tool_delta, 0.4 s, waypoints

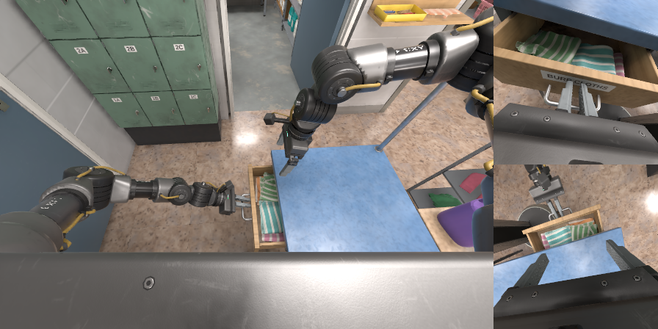R 113 494 337, -20 98 0, 2 0 100, 110. L 2 747 276, 82 57 6, 7 0 -100, 14. Base. Head 0 58. Camera 1546, 0 85 53, 100 0 0

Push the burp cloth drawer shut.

R499500500500500500500 L521499527500501500499 B500500500 E500500
